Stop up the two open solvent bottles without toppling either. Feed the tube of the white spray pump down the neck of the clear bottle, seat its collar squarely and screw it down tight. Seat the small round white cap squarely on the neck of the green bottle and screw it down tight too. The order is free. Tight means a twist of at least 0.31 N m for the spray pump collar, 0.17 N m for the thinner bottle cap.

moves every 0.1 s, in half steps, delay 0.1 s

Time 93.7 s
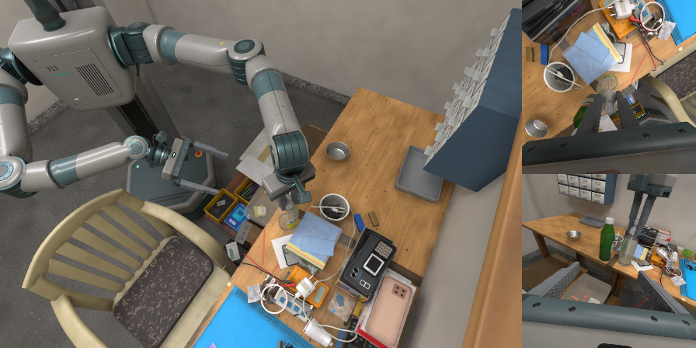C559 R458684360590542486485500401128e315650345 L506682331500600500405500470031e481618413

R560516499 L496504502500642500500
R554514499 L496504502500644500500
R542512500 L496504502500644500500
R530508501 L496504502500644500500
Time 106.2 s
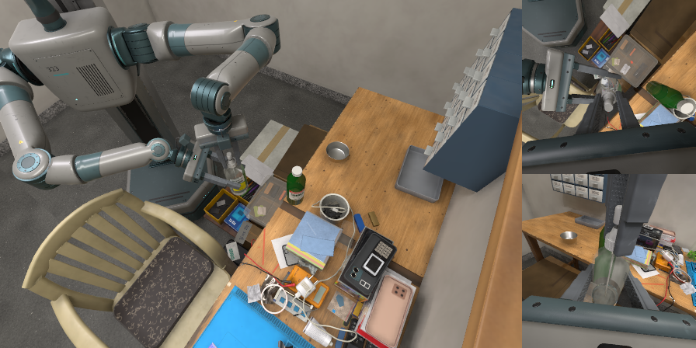C559 R470688359589542484483500402064e326652352 L464668360500600500597500523030e491616439

hold
R498498502502494500540
R498498502502494500540
R496498502500496500540
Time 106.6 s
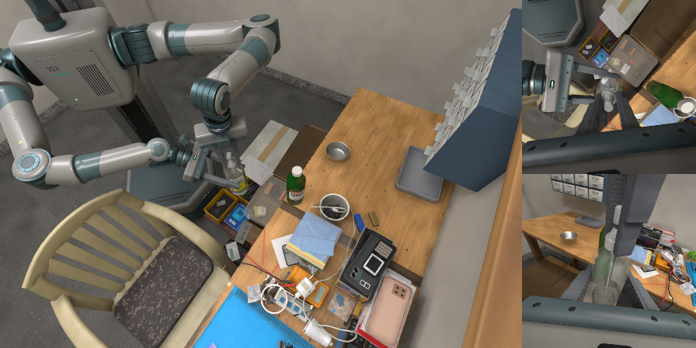C559 R470688359589542485484500401104e326651351 L464668360500600500598500521030e491616439

R496498504500498500524
hold
hold
hold
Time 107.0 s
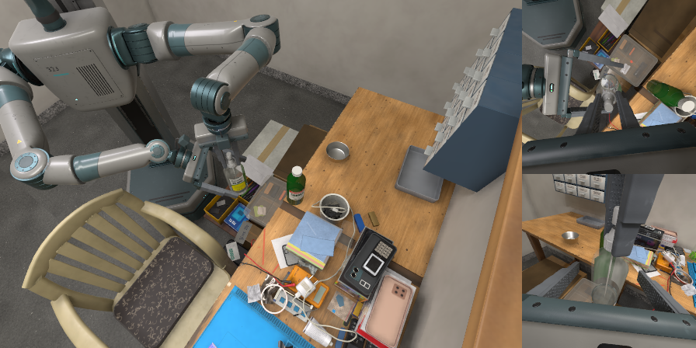C559 R469688359589542486485500401128e326650351 L464668360500600500598500521030e491616439

hold
L502498500
R496498502 L510498500
R492496502 L528496497500498500500
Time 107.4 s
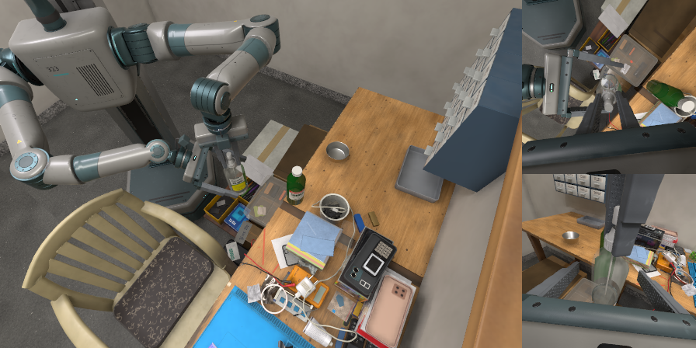C559 R469688359590542486485500401128e326650351 L465668360500600500598500521030e491616439

R484492503 L550496494500494500500
R472486505 L572496490500492500500
R460480508 L589498484500490498500
R448474509 L597500473500488498500
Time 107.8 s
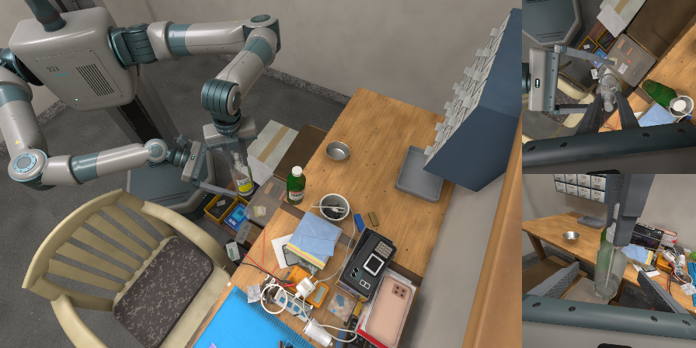C559 R466686360589542486485500401128e323650349 L475668358499600500597501525030e491617440

R442470511 L596504459500484498500e491494470
R438470509 L591508441498480498500
R438470511 L584510426498478496500
R438470511 L578514414498476496500
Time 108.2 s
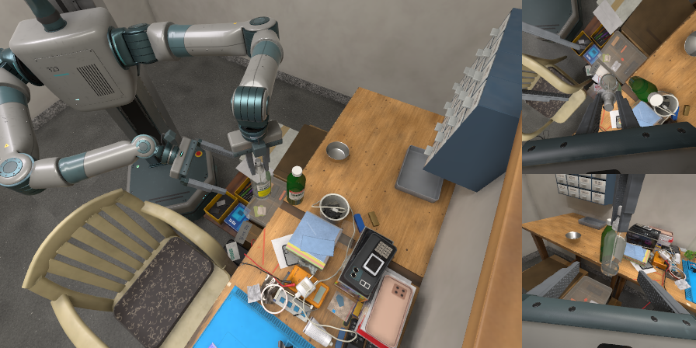C559 R457682361590542486485500401128e315649345 L491670349499600500594501534030e489616433

R438468511 L572518408498476496500
R440470511 L562524415498478496500
R444472511 L551530429498482496500
R452476510 L536534450498488498500
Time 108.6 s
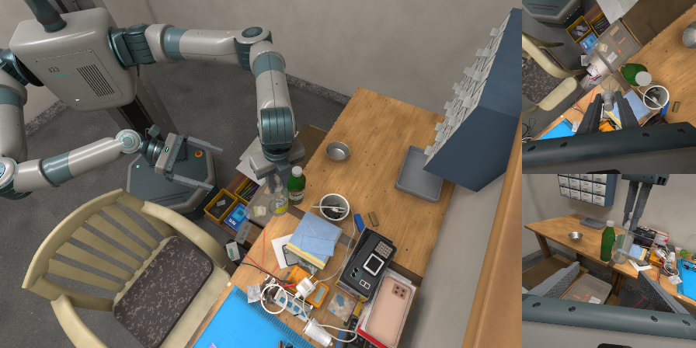C559 R448678362590542486484500401128e307647341 L501673337499600500589501545030e483616418

R464482510 L521538471
R478488505 L509538486498496498500
L502534496500498498500
R494496502 L498524500
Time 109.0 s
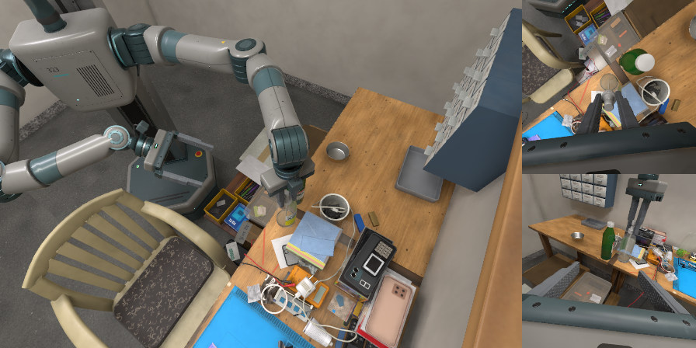C559 R443675363590542486485500401128e304646340 L505681331500600500587500549030e481619414

L496514502
L496506502
hold
hold
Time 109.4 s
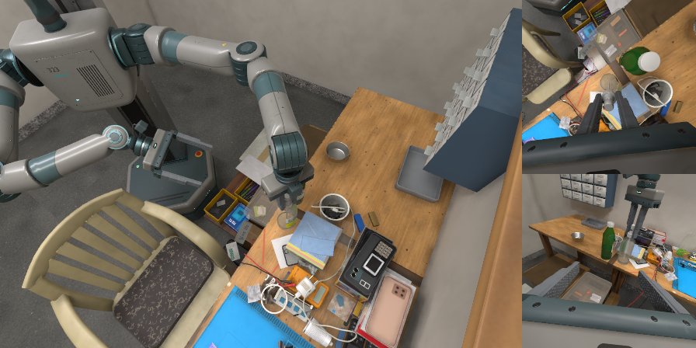C559 R443675363590542486485500401128e304646340 L505683331500600500587500549030e481620414

hold
hold
L496500502
hold
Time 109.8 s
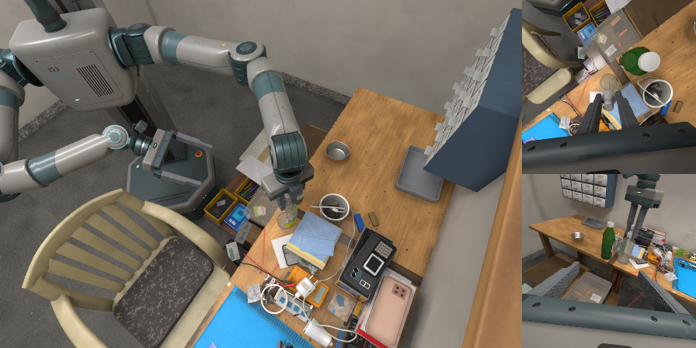C559 R443675363590542486485500401128e304646340 L505683331500600500587500549030e481620414

hold
L498500502
hold
hold
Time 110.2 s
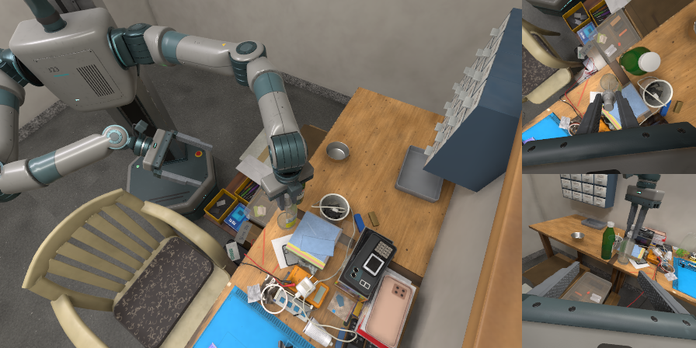C559 R443675363590542486485500401128e304646340 L505683331500600500587500549030e481620414

hold
L496500502500500500534
hold
hold
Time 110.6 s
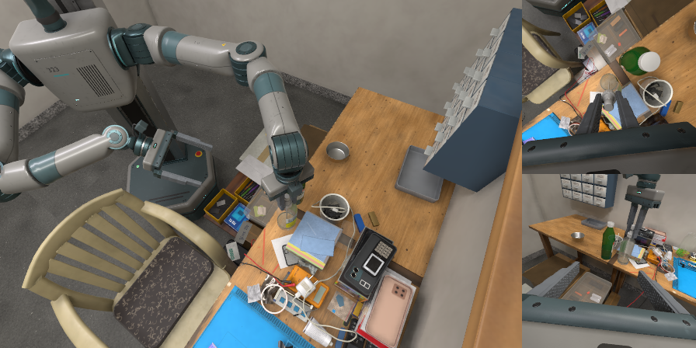C559 R443675363590542486485500401128e304646340 L505683331500600500587500549063e481620414

hold
hold
hold
L498494502
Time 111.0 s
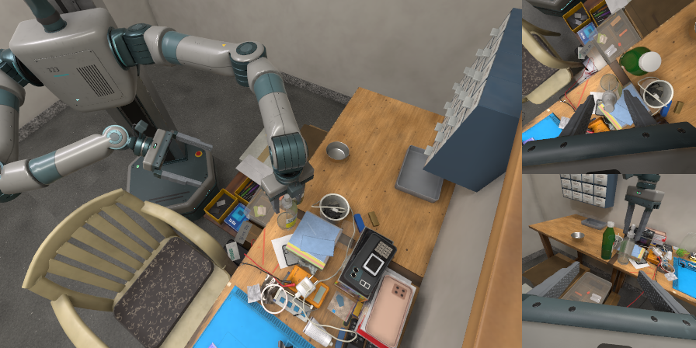C559 R443675363590542486485500401128e304646340 L505683331500600500587500549064e481620414

L498488502
L498476502
L498460502
L496442502
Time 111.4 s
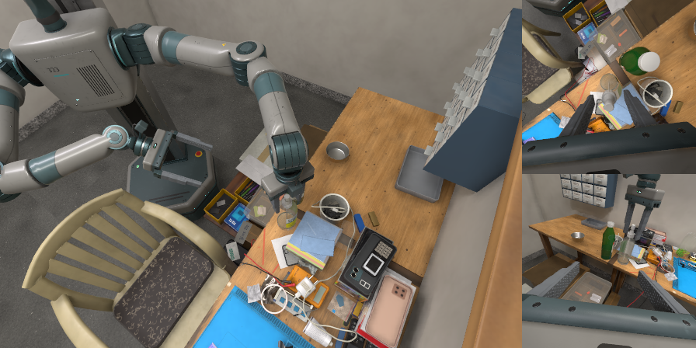C559 R443675363590542486485500401128e304646340 L505681331500600500587500549064e481619414

L496424502
L496410502
L496402502
L496406504
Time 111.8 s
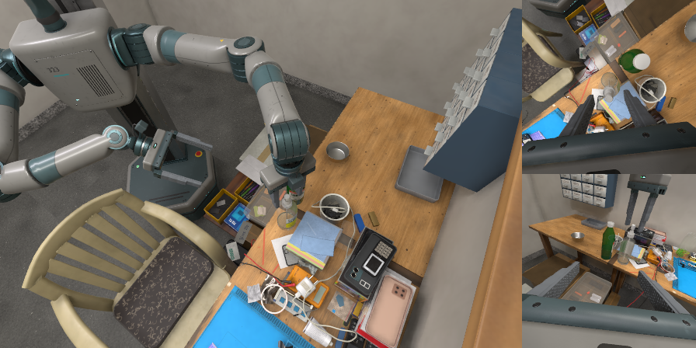C559 R443675363590542486485500401128e304646340 L505668331500600500587500549064e480614412

L496414504
L496428504
L498446502
L498464502
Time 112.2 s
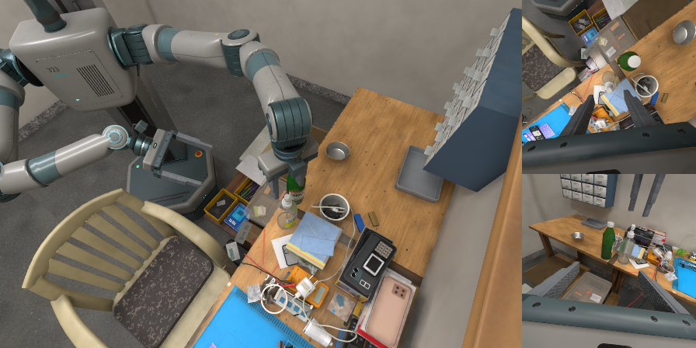C559 R443675363590542486485500401128e304646340 L505656332500600500587500549064e477608410

hold
hold
hold
hold
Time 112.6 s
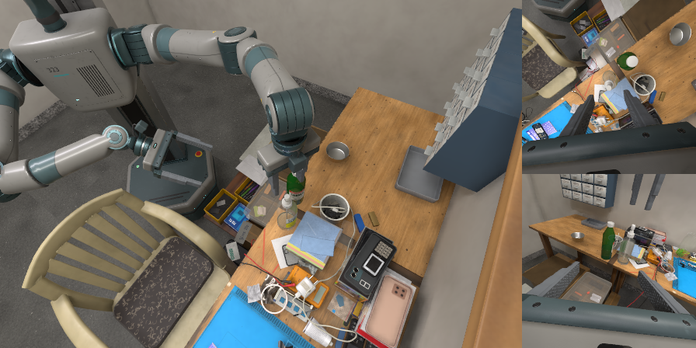C559 R443675363590542486485500401128e304646340 L505653331500600500587500549064e476607409

hold
hold
hold
hold
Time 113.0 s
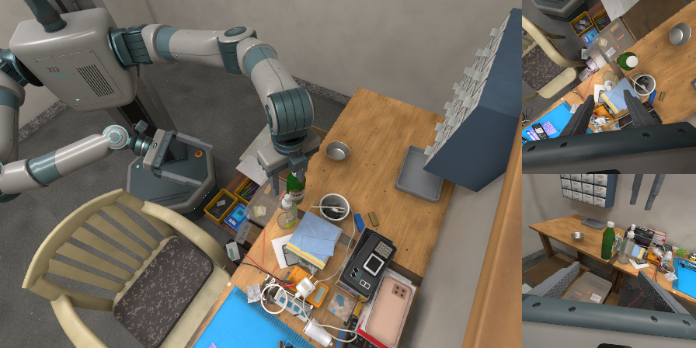C559 R443675363590542486485500401128e304646340 L505653332500600500587500549064e476607409

hold
hold
hold
hold
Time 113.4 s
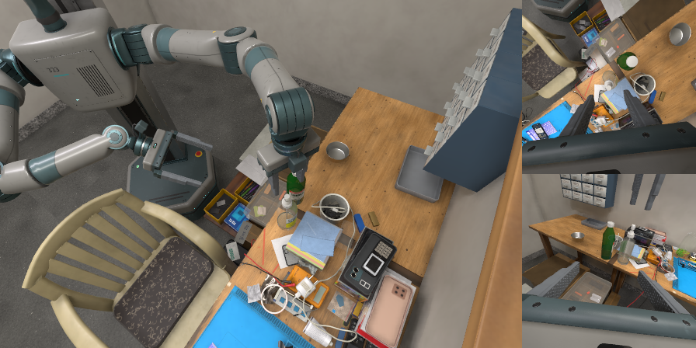C559 R443675363590542486485500401128e304646340 L505653331500600500587500549064e476607409

done
